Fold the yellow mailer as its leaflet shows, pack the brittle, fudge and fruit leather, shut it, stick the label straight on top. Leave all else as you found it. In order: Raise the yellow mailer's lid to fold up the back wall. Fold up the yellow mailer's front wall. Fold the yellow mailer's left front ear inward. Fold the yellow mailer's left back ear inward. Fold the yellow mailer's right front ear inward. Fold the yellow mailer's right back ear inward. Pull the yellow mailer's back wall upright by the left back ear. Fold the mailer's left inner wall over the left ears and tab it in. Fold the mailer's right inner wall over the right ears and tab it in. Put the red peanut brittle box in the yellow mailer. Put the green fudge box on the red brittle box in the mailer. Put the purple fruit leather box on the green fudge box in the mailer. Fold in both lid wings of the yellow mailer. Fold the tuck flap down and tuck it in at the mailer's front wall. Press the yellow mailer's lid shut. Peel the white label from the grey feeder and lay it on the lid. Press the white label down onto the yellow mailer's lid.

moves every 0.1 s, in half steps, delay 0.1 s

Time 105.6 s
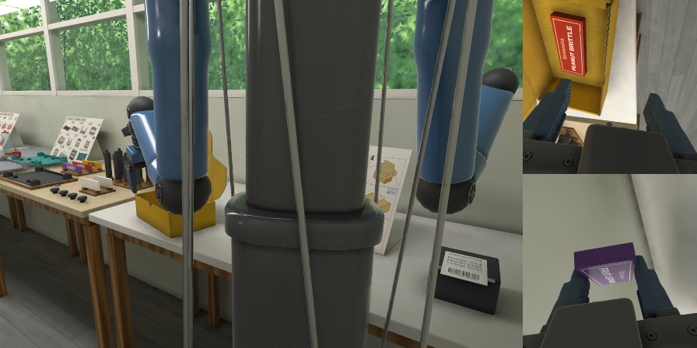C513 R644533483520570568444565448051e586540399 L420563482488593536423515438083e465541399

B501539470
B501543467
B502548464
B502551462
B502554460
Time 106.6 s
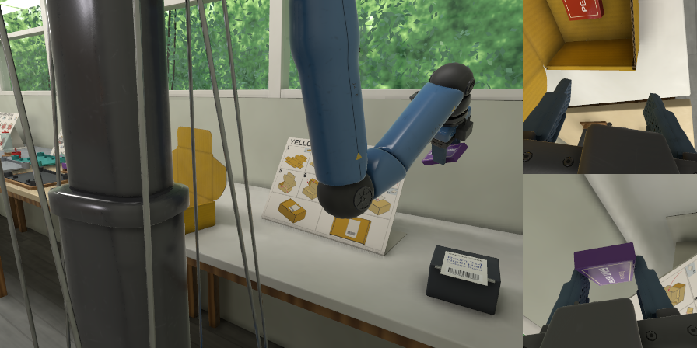C513 R615532454539570559432565468051e531540392 L400563521500593538408515464083e416541430

B502561454
B503561455
B503559456
B502558456
B502556458
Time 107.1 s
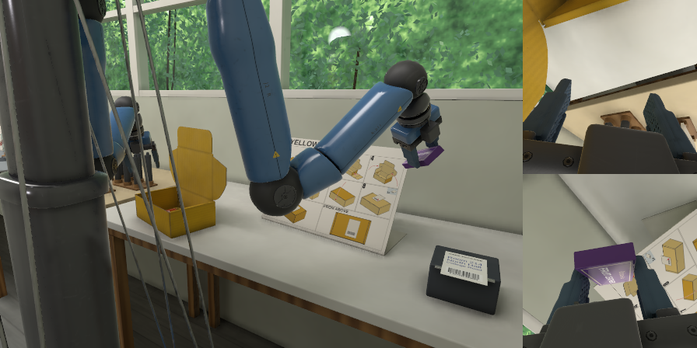C513 R596532443548570552427565479051e507540395 L395563543506593537403515479083e399541449

B502553461
B502549463
B501546465
B501542469
B501537472
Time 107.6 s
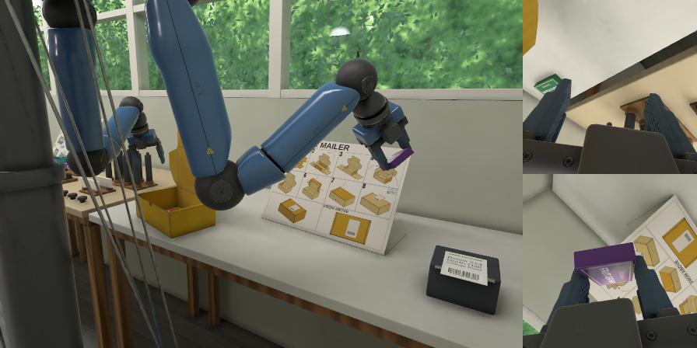C513 R577532436556570544425565490051e482540401 L394563565512593536401515494083e383541471

B501532475
B501528479
B500523484
B500517488
B500511491
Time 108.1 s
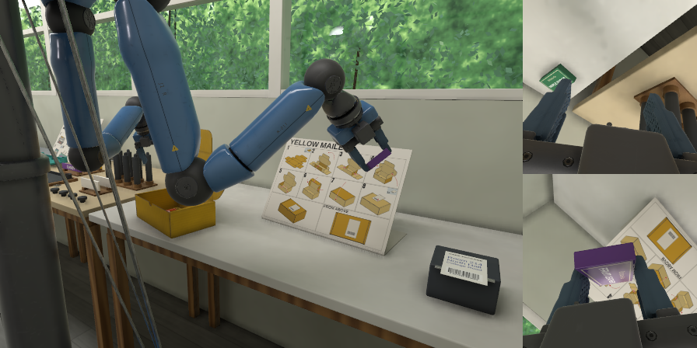C513 R566532433559570539424565497051e468540407 L395563578515593535401515503083e375541485

B500505495
hold
hold
hold
hold
